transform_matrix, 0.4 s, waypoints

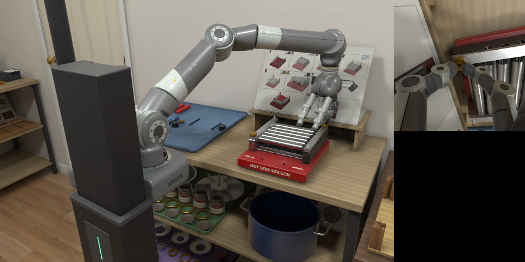R 657 -351 138, 6 1 -100, -98 19 -6, 6, tips 0 -15 176, 30 125 157, 0 14 179, -30 125 157. Base. Camera -592 -725 620, 72 58 -39, 61 -79 -5
matrix: -0.187 -0.980 0.060 0.657 -0.982 0.188 0.007 -0.351 -0.019 -0.058 -0.998 0.138; gripper: 0.006; thumb: 0.000 -0.015 0.176; index: 0.030 0.125 0.157; middle: 0.000 0.014 0.179; ring: -0.030 0.125 0.157
base: 0.000 0.000 0.000

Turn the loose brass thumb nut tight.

matrix: 0.581 -0.812 0.061 0.657 -0.814 -0.582 0.003 -0.353 0.033 -0.052 -0.998 0.139; gripper: 0.005; index: 0.030 0.124 0.158; middle: 0.000 0.013 0.178; ring: -0.030 0.124 0.157
